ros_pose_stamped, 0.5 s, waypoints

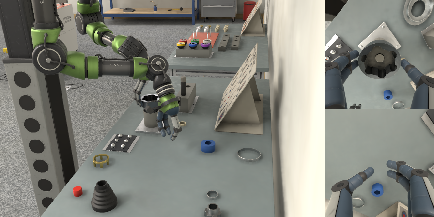R 414 -192 101, 0 0 -100, -60 80 0, 25, tips 0 -20 143, 12 22 145, -12 22 145. L 315 64 129, 1 0 -100, 80 60 0, 87, tips 0 53 145, 12 -51 147, -12 -51 147. Base. Camera 523 -1303 706, -11 91 -41, 99 9 -5
right_pose: {position: {x: 0.4142, y: -0.1922, z: 0.1010}, orientation: {x: -0.315, y: 0.949, z: 0.002, w: 0.001}}
right_gripper: {position: 0.0254}
right_thumb: {thumb_x: 0.0000, thumb_y: -0.0204, thumb_z: 0.1426}
right_index: {index_x: 0.0115, index_y: 0.0222, index_z: 0.1448}
right_middle: {middle_x: -0.0115, middle_y: 0.0221, middle_z: 0.1449}
left_pose: {position: {x: 0.3151, y: 0.0640, z: 0.1288}, orientation: {x: 0.448, y: 0.894, z: 0.001, w: 0.003}}
left_gripper: {position: 0.0870}
left_thumb: {thumb_x: 0.0000, thumb_y: 0.0529, thumb_z: 0.1451}
left_index: {index_x: 0.0115, index_y: -0.0512, index_z: 0.1468}
left_middle: {middle_x: -0.0115, middle_y: -0.0512, middle_z: 0.1468}
base: {forward: 0.0000, left: 0.0000, turn_left: 0.000}

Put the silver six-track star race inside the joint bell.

right_pose: {position: {x: 0.4439, y: -0.2525, z: 0.0957}, orientation: {x: -0.343, y: 0.939, z: -0.003, w: 0.002}}
right_gripper: {position: 0.0402}
right_thumb: {thumb_x: 0.0000, thumb_y: -0.0294, thumb_z: 0.1455}
right_index: {index_x: 0.0115, index_y: 0.0278, index_z: 0.1465}
right_middle: {middle_x: -0.0115, middle_y: 0.0277, middle_z: 0.1466}
left_pose: {position: {x: 0.2936, y: 0.0878, z: 0.1524}, orientation: {x: 0.433, y: 0.902, z: 0.001, w: 0.003}}
left_gripper: {position: 0.0874}
left_thumb: {thumb_x: 0.0000, thumb_y: 0.0527, thumb_z: 0.1451}
left_index: {index_x: 0.0115, index_y: -0.0518, index_z: 0.1467}
left_middle: {middle_x: -0.0115, middle_y: -0.0520, middle_z: 0.1468}
base: {forward: 0.0002, left: 0.0000, turn_left: 0.000}
